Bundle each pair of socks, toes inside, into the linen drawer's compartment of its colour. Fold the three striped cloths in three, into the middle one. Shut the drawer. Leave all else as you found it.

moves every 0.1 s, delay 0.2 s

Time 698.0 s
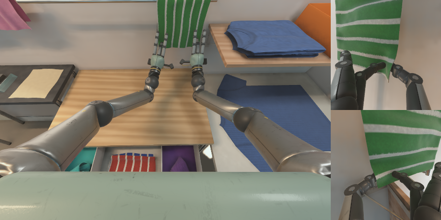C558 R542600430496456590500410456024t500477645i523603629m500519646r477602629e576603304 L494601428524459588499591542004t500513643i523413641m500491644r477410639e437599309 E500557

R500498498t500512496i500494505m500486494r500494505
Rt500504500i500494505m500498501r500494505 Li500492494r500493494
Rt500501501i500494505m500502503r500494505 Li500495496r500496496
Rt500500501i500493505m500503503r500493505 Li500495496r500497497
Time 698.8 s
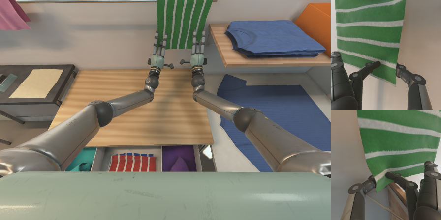C558 R542600430496456590500410456004t500486643i523591639m500508644r477591639e576603304 L494601428524459588499591542019t500520644i523400631m500483646r477398629e437599309 E500557

Ri500508493r500506495 Lt500491497i500506505m500510496r500506505
Rr500506495 Lt500497500i500506505m500501501r500506505
Rt500501500m500497499 Li500504502m500500501r500504503
Rt500507498i500498502m500488496r500502499 Lt500501501i500498498m500497502r500499499
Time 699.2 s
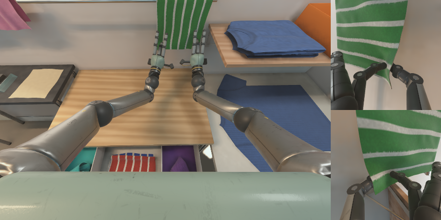C558 R542600430496456590500410456018t500481645i523601630m500517647r477599632e576603304 L494601428524459588499591542000t500512642i523406636m500494642r477404635e437599309 E500557

Rt500513495i500495504m500479491r500497503 Lt500504502i500493494m500493503r500493494
Rt500516493i500494505m500478489r500493506 Lt500505502i500489492m500491503r500489491
R500498497t500518491i500494505m500477487 L499499497t500502501m500497502
Rt500515493i500494505m500481490r500494505 Lt500496499i500499499m500507498r500496496
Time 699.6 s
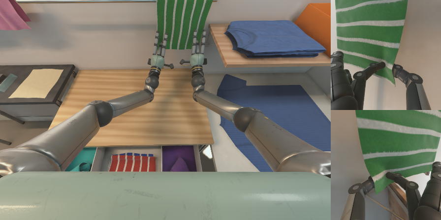C558 R542600430496456590500410456000t500488643i523599632m500505642r477599632e576603304 L494601428524459588499591542006t500513644i523404634m500490645r477405636e437599309 E500557

Rt500522488i500493505m500472482r500494504 Lt500500501i500498499m500499501r500497497
R499499498t500524487i500493504m500470480r500495504 L500498498t500498501m500501501
R500498498500500500500i500493504m500470479 Lt500492497i500500501m500511495r500498498
Ri500493504r500495503 Lt500481491i500506505m500528485r500501501
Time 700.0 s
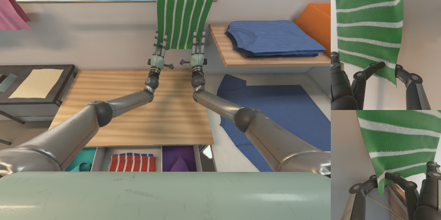C558 R541600430495456590501410456000t500490642i523590639m500504642r477591639e577603304 L494601428524459588499591542007t500514645i523398630m500489646r477401632e437599309 E500557

Rt500521488i500493504m500471481r500497502 Lt500479489i500506505m500531481r500504504
Rt500519490i500493504m500473483 Lt500485493i500508507m500522488r500506505
Rt500522488i500494503m500469479r500498501 Lt500478487i500505503m500531479r500506504
Rt500522487m500468478r500499501 Lt500475485i500503502m500534475r500506504
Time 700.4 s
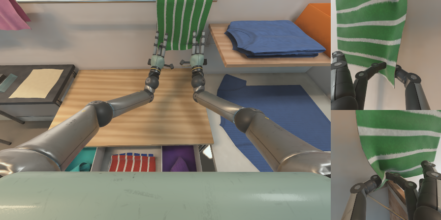C558 R542600430496456590500410456000t500492642i523582643m500504642r477588641e577603304 L494601428524459588499591542000t500509643i523406637m500495644r477405636e437599309 E500557

Ri500497501m500468477 Li500504502m500535475r500505503
Rt500523486r500499500 L499498498i500507504m500535474r500506504
Rr500502499 Lr500506504
Rr500501499 Lt500474484i500507504r500506503
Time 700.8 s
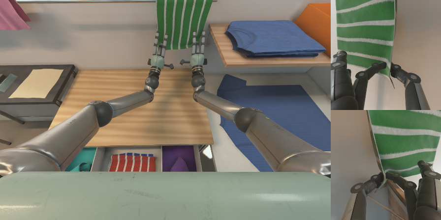C558 R542600430495456590500410456000t500492642i523578645m500504642r477586642e577603304 L494601428524459588499591542000t500509643i523412640m500496643r477412640e437599309 E500557

Rr500499501 Li500505503r500502501
Rr500499501 Li500504502r500501500
Lr500503501
Rr500502499
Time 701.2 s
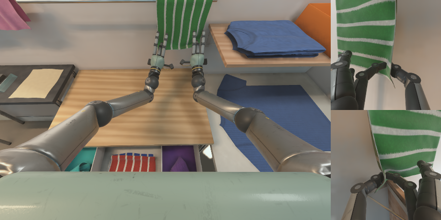C558 R542600430495456590500410456000t500492642i523578645m500504642r477587642e577603304 L494601427524459588499591542000t500509643i523419644m500496643r477416643e437599309 E500557

Li500502500r500504502
Lr500503501
Li500502501
hold
hold
